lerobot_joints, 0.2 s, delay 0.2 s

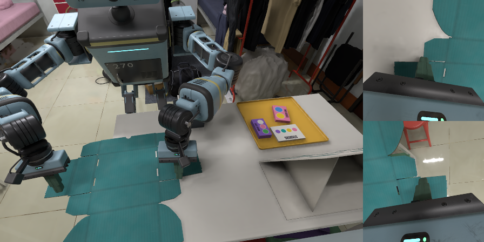R joints 114 35 -77 80 71 -84 38, 664 -225 44, 27 2 -96, 10 -99 1, 0. L joints 119 24 -86 73 76 -81 42, 673 149 39, 25 -2 -97, -13 -99 -1, 0. Torso joints 320. Base. Camera 960 133 586, -69 7 -72, 13 99 -3
{"right_j1.pos": 113.8, "right_j2.pos": 34.9, "right_j3.pos": -76.9, "right_j4.pos": 79.9, "right_j5.pos": 71.1, "right_j6.pos": -84.2, "right_j7.pos": 37.7, "right_grip.pos": 0, "left_j1.pos": 119.0, "left_j2.pos": 24.5, "left_j3.pos": -85.8, "left_j4.pos": 72.9, "left_j5.pos": 75.8, "left_j6.pos": -80.9, "left_j7.pos": 41.5, "left_grip.pos": 0, "t1.pos": 319.7, "forward.pos": 0.0, "left.pos": 0.0, "turn_left.pos": 0.0}

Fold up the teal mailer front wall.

{"right_j1.pos": 114.7, "right_j2.pos": 42.7, "right_j3.pos": -76.2, "right_j4.pos": 97.6, "right_j5.pos": 79.1, "right_j6.pos": -86.3, "right_j7.pos": 25.2, "right_grip.pos": 25, "left_j1.pos": 121.1, "left_j2.pos": 17.6, "left_j3.pos": -85.9, "left_j4.pos": 65.6, "left_j5.pos": 85.0, "left_j6.pos": -85.2, "left_j7.pos": 12.9, "left_grip.pos": 15, "t1.pos": 319.8, "forward.pos": -0.2, "left.pos": 0.1, "turn_left.pos": 0.0}
